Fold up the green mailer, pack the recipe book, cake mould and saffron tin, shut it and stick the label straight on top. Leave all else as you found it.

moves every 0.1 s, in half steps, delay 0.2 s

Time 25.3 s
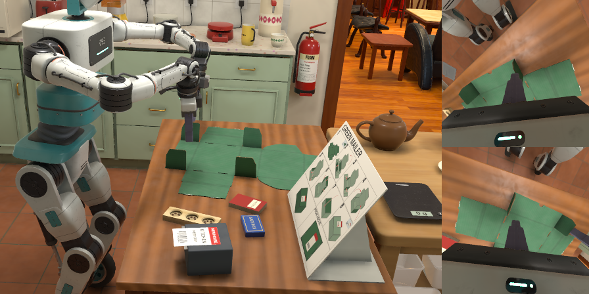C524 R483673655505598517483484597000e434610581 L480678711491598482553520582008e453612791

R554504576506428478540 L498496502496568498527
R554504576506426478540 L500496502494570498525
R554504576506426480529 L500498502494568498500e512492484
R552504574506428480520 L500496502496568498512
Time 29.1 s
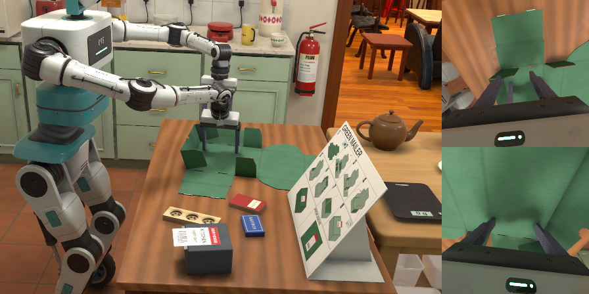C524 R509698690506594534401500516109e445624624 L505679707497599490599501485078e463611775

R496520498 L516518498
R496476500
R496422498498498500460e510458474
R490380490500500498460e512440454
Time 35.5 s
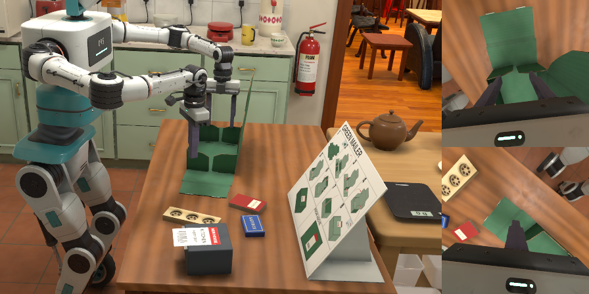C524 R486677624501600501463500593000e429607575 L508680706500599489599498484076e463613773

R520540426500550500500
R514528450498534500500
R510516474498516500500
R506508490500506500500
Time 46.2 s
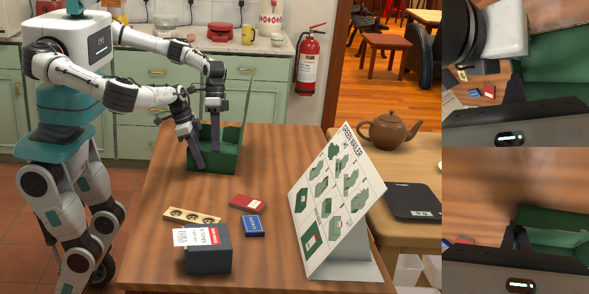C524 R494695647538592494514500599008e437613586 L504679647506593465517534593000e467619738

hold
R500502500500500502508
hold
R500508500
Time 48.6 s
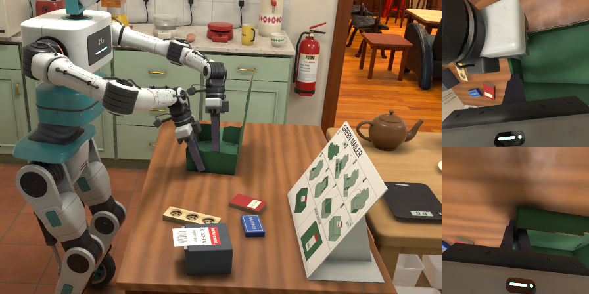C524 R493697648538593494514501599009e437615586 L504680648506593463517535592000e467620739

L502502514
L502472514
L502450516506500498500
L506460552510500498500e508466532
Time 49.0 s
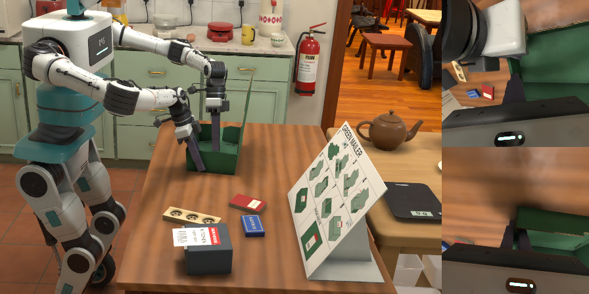C524 R493697648538593495514500599009e437615586 L504679649505594467516532593000e467620739

R502506500 L510488602516498500500
L515498624518498502500
L513500626518500502500
L513500624518500502500
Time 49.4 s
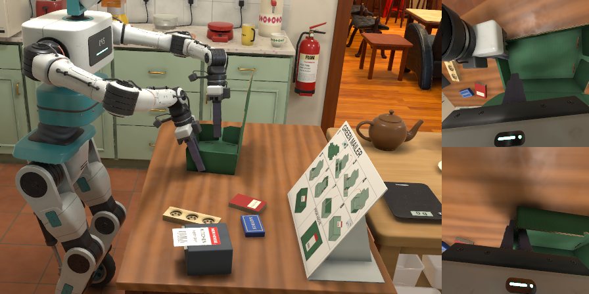C524 R494697648538593495514500599009e436615586 L505672664506597475516524596000e468614746

L513500624518498502500e490484566
L513500624520498500500e486480566
L513502626520500500500e482482566
L515506624516500502500
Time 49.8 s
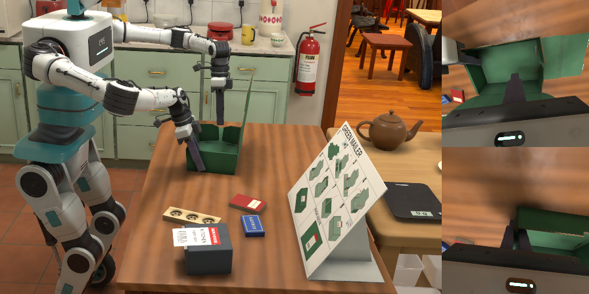C524 R494697648538593495514500599009e436615586 L508672692506599488515511598000e466612763

L513516620512498504500
L512530616508500504500
L514540612506500504500
L514546610504500504500
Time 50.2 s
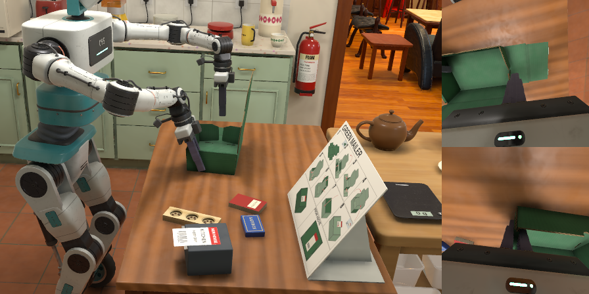C524 R494697648538593495514500599009e436615586 L510674719505600498514501599000e462610777

L514546606502500504500
L512542596500500504500e472506538
L510536580e480500528
L506524554502500502500
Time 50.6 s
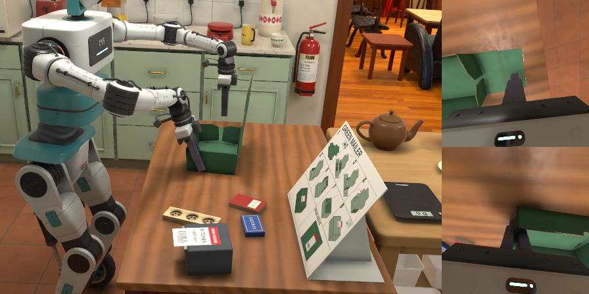C524 R494697648538593495514500599009e436615586 L513684743501600500514500599000e454613789

L504514528
L502506510
hold
hold
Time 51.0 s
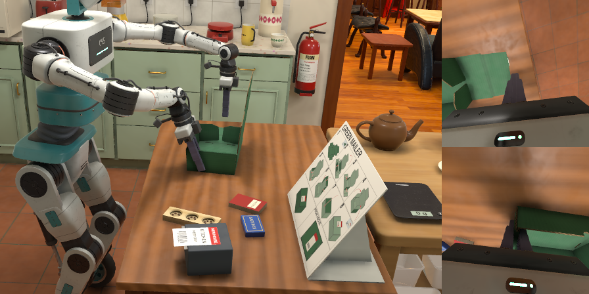C524 R494697648538593495514500599009e436615586 L514688753500600500514500599000e451613793

hold
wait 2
L500534498
L500564496
L500560498500498500500
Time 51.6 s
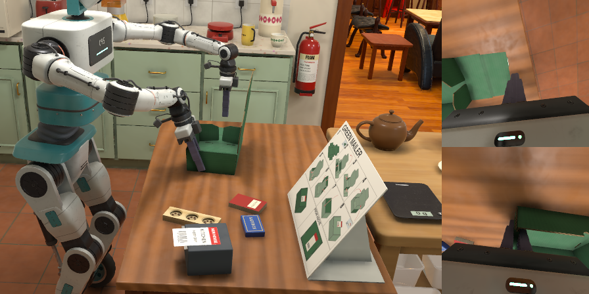C524 R494697648538593495514500599009e436615586 L514689753500600500514500599000e451613793

L500536496
L498518484
L496504474
L498488480
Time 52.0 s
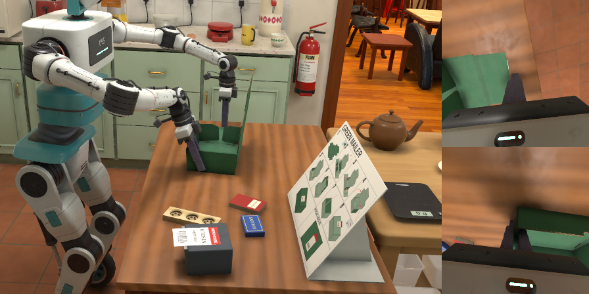C524 R494697648538593495514500599009e436615586 L514700752500600500513500599000e451618791

L498474484
L498464482
L496460476
L496460470
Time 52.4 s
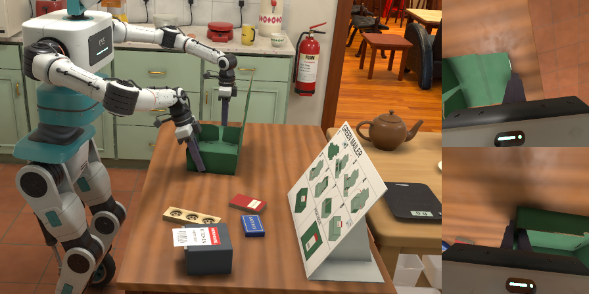C524 R494697647537593494514501599009e436615586 L513696750500600502513498599000e452617791

L496462464
L494464456
R502506506 L492468456
L498474484e502486500
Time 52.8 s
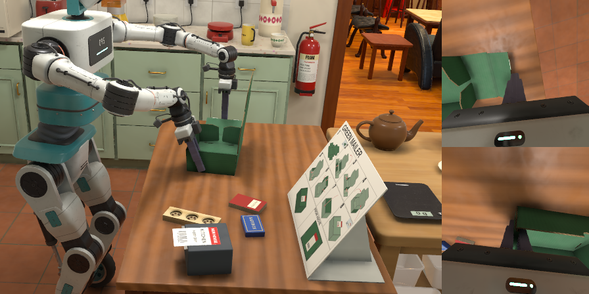C524 R494697647537593494514501599009e436615586 L513687745501600502513498599000e453615790

L502484524496502502500e490488516
L508512550e484498522
L508544552
L504566532490500502500
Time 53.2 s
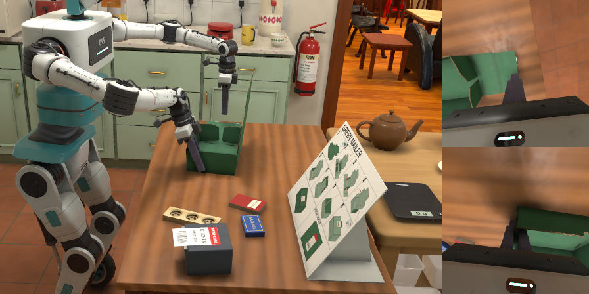C524 R494697647537593495514500599009e436615586 L513682746500600500514500599000e453612790

L502570510482500502500
L500552488478500502500
L498526470476500502500
L496492468470500504500
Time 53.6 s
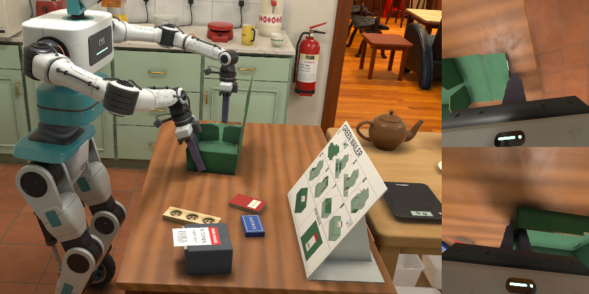C524 R494697647537593495514500599009e436615586 L513696751499600491514509599000e450617793

R500506502500500500500 L494466466460500506500
L494452458456500506500
L494448452454502506500
L494448450458502506500
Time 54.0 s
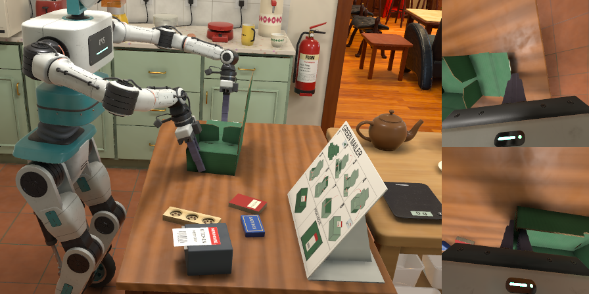C524 R494697647537593494514501599009e436614586 L513693746496594467512533594000e447619796

L494452458466500506540
L496472474482500504540
L498492490494500500540
L500500496498500500540
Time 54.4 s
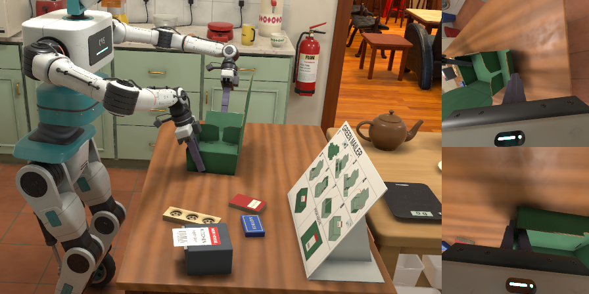C524 R494697647537593494514501599009e437615586 L512682737492582443511558581000e446620797

L500502500500500500540
R502506504 L500502498500500500540
L500502498500500500540
L500502498500500500528
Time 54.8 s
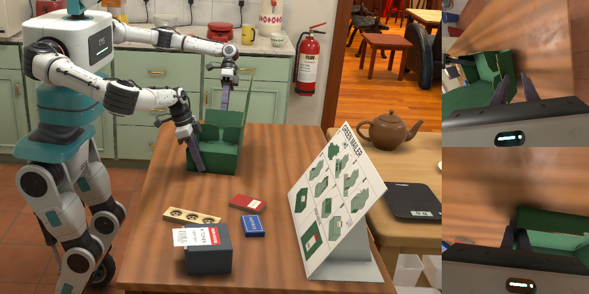C524 R494697647537593494514501599009e437614586 L512682737492581442511559580045e445621797

hold
L500502500
L500500496
L496488470e510490496
L492478442
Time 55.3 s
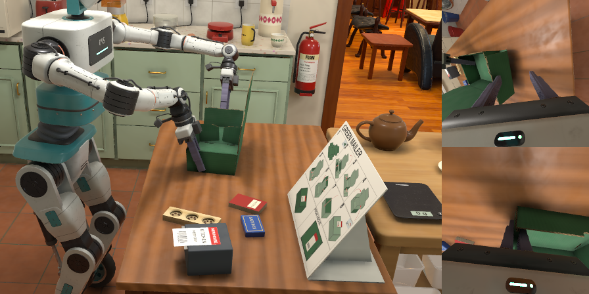C524 R494697647537593494514500599009e437614586 L512682736493581441511559580080e445621798

L490484432
L488498434
L488516442
L486528452500502502492
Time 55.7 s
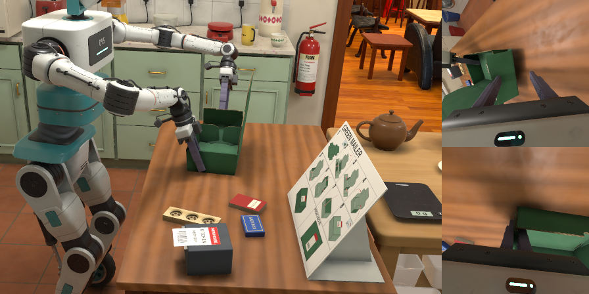C524 R494697647537593494514500599009e437615586 L510678726493581442511559580080e447619796

L486526460
L484516466502500500484
L482500468506500498500
L480490470512500498496
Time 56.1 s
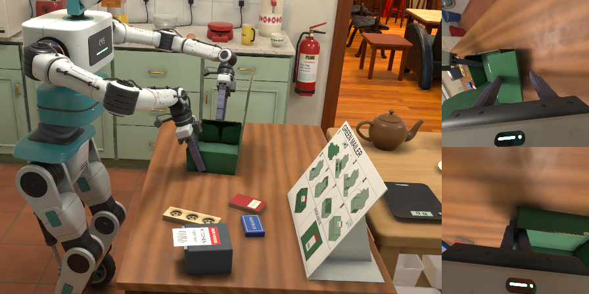C524 R494697647537593495513500599009e437615586 L507682715492581442511559580080e449622793

L482486468516500498500
L484488468518502498500e522480480
L486494468520502498500e528476472
L490500472526500496494e530480464
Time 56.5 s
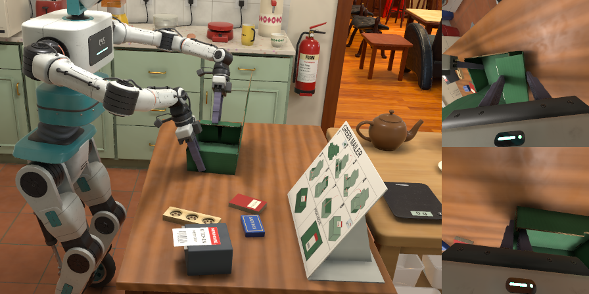C524 R494697647537593495513500599009e437615586 L503681709493585448511552585062e450621792

L496512484538498488500
L504520496546498478488
L508528506544498472500
L508534506536496470500
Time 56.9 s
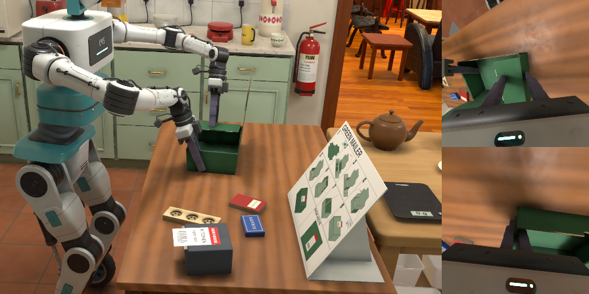C524 R494697647537593495513500599009e437615586 L501681703498595468513532594056e457616784

L506540512522496468500
L502540514510498468500
L498542518502498472500
L496538520498500478460
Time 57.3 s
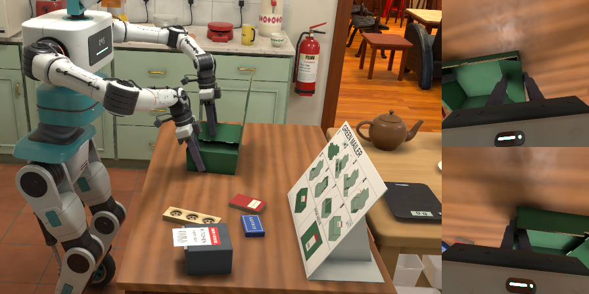C524 R494697647537593495514500599009e437615586 L503687704521598495514502599045e461615778

L498524516498500488460
L498514510500500498460
hold
L502506506502500502460
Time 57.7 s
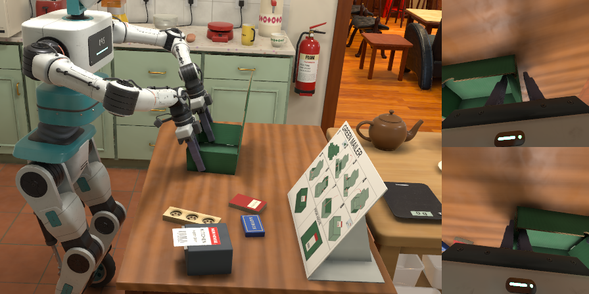C524 R494697648537593495513500599009e437615586 L502694707537593494514500599045e457618783

L502502506502500500490
L498500496500500500495
hold
L500500498500502500494
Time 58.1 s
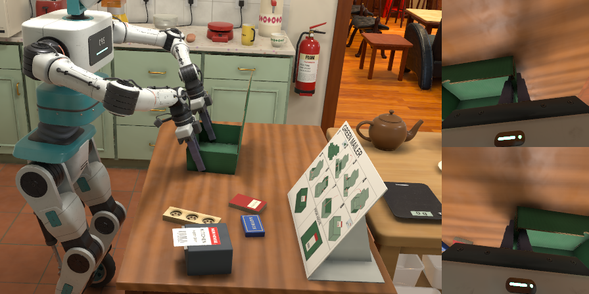C524 R494697648537593495513500599009e437615586 L502695709537593495513500599009e457619783

L500500498500502502493
L500500500500500502493
L500500496500500500495
L500500496500500500495
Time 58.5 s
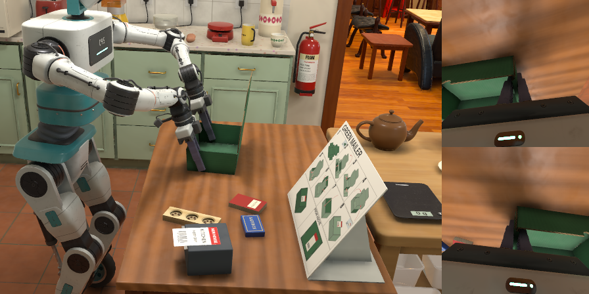C524 R494697648537593495513500599009e437615586 L502695709537593495514500599009e457619783

hold
hold
R502506498500502500517
hold
